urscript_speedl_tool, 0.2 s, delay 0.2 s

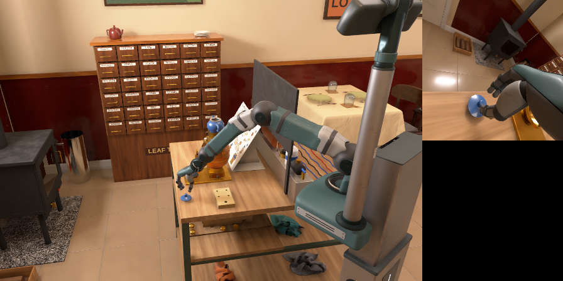R -132 909 1370, 0 100 0, -86 0 50, 30, tips 15 24 124, 21 69 125, 4 69 125. Base. Camera 974, 0 43 90, 100 1 0

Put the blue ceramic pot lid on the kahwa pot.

speedl(in_tool([0.002, 0.006, 0.025, 0.00, 0.00, 0.00]), a=5)
rq_move(175)
set_thumb([0.000, 0.000, 0.000])
set_index([0.000, 0.000, 0.000])
set_middle([0.000, 0.000, 0.000])
set_base([0.000, 0.000, 0.00])
